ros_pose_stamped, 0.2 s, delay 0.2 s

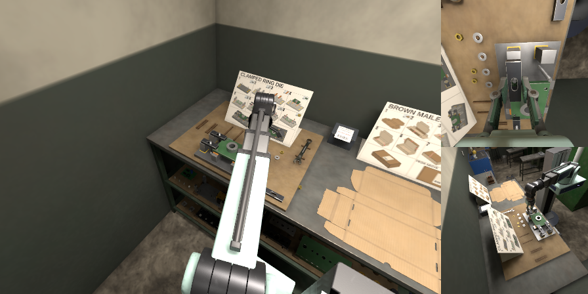R 251 -553 140, 0 0 -100, 1 100 0, 25. Base. Camera 1 102 792, 41 -59 -70, -83 -56 0
pose: {position: {x: 0.2510, y: -0.5530, z: 0.1396}, orientation: {x: 0.003, y: 1.000, z: 0.001, w: 0.000}}
gripper: {position: 0.0253}
base: {forward: 0.0000, left: 0.0000, turn_left: 0.000}

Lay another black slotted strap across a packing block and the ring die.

pose: {position: {x: 0.2500, y: -0.5529, z: 0.1366}, orientation: {x: 0.002, y: 1.000, z: -0.002, w: -0.003}}
gripper: {position: 0.0145}
